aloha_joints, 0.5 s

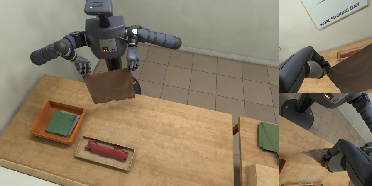R joints 108 40 -66 94 122 -103 -78, 465 -149 370, 48 0 -88, -68 64 -36, 0, tips 13 40 125, 21 48 125, 3 48 126, -13 47 121, -28 49 109. L joints 104 50 -61 132 67 -93 79, 465 129 369, 37 -20 -91, -93 0 -37, 0, tips 14 -40 125, 22 -50 126, 4 -48 126, -13 -47 122, -27 -49 109. Torso joints 615. Base. Camera 1180 106 1219, -53 6 -85, 14 99 -1
[1.811, 0.873, -1.060, 2.298, 1.161, -1.620, 1.374, 0.00, 0.014, -0.040, 0.125, 0.022, -0.050, 0.126, 0.004, -0.048, 0.126, -0.013, -0.047, 0.122, -0.027, -0.049, 0.109, 1.893, 0.697, -1.152, 1.640, 2.121, -1.805, -1.362, 0.00, 0.013, 0.040, 0.125, 0.021, 0.048, 0.125, 0.003, 0.048, 0.126, -0.013, 0.047, 0.121, -0.028, 0.049, 0.109, 0.615, 0.000, 0.000, 0.000]

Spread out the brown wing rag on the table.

[1.840, 0.926, -0.985, 2.372, 1.367, -1.697, 1.420, 0.00, 0.017, -0.060, 0.118, 0.020, -0.039, 0.121, 0.005, -0.043, 0.123, -0.012, -0.047, 0.122, -0.027, -0.049, 0.109, 1.894, 0.748, -1.118, 1.838, 2.179, -1.748, -1.215, 0.00, 0.017, 0.058, 0.118, 0.019, 0.039, 0.122, 0.005, 0.042, 0.123, -0.013, 0.047, 0.122, -0.028, 0.049, 0.109, 0.615, 0.000, 0.000, 0.000]
